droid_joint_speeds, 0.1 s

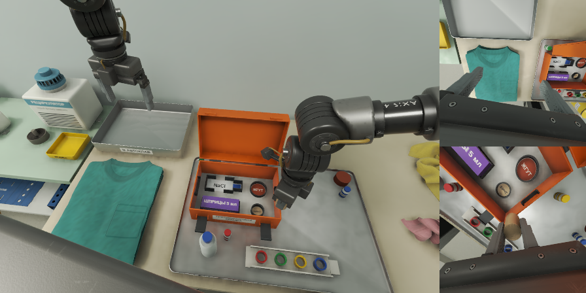R joints 96 7 -112 110 -69 -2 -62, 432 -63 136, 0 0 -100, 96 -28 0, 28. L joints -47 134 45 106 -71 24 143, 495 395 322, 0 0 -100, 0 -100 0, 110. Torso joints 777. Base. Camera 124 24 688, 61 19 -77, 30 -95 0

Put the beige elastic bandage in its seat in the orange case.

[-0.12, -0.36, 0.04, -0.43, -0.05, 0.05, 0.05, 0.77, 0.07, 0.04, 0.02, -0.04, -0.06, 0.09, -0.02, 0.00, -0.043, 0.000, 0.000, 0.00]
